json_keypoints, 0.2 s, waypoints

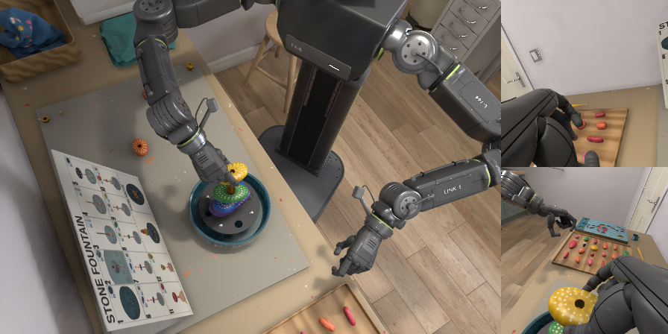R 526 5 262, -42 27 -87, 54 84 0, 27, tips 12 13 105, 12 68 105, 6 38 53, -8 36 47, -18 35 43. L 549 304 193, 40 -34 -85, -91 -25 -33, 20, tips 13 -16 91, 14 -62 91, 5 -37 62, -9 -34 56, -18 -33 50. Base. Camera 884 227 1068, -43 -21 -88, -55 83 7
{"right": {"points": [576.6, -28.2, 366.1, 513.6, -15.3, 262.1, 539.2, 24.4, 262.2], "thumb": [12.2, 13.1, 104.5], "index": [12.3, 68.0, 105.4], "middle": [5.5, 37.8, 52.8], "ring": [-8.0, 35.7, 47.1], "little": [-18.2, 34.8, 42.8]}, "left": {"points": [501.7, 344.5, 296.0, 530.7, 299.1, 186.9, 567.6, 309.0, 200.1], "thumb": [13.5, -16.4, 90.6], "index": [13.6, -62.0, 91.4], "middle": [5.4, -36.6, 62.1], "ring": [-8.7, -34.0, 55.7], "little": [-18.3, -32.9, 49.7]}, "base": [0.0, 0.0, 0.000]}

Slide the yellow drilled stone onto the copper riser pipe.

{"right": {"points": [580.6, -22.3, 335.9, 520.2, -9.3, 231.8, 534.3, 19.0, 232.0], "thumb": [14.1, 35.1, 99.5], "index": [14.6, 45.6, 101.3], "middle": [5.5, 37.3, 53.1], "ring": [-8.1, 35.8, 46.8], "little": [-17.9, 34.8, 42.8]}, "left": {"points": [501.6, 344.3, 296.1, 530.6, 299.0, 186.9, 567.6, 309.0, 200.1], "thumb": [13.6, -15.8, 90.6], "index": [13.6, -61.3, 91.3], "middle": [5.4, -36.7, 61.9], "ring": [-8.7, -34.1, 55.8], "little": [-17.9, -32.9, 49.5]}}
